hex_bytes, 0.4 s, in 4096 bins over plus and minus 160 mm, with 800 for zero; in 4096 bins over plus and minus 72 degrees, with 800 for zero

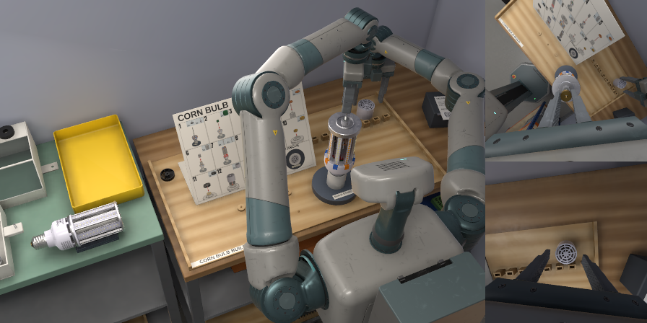R 404 1387 1477, 0 100 0, 99 0 12, 81. L 260 1095 1149, -1 100 1, 14 0 99, 26. Base. Camera 1468, -2 76 65, 100 2 0

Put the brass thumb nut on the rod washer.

8007FB7FF8008008005E18038018538097F77FDE68800800800
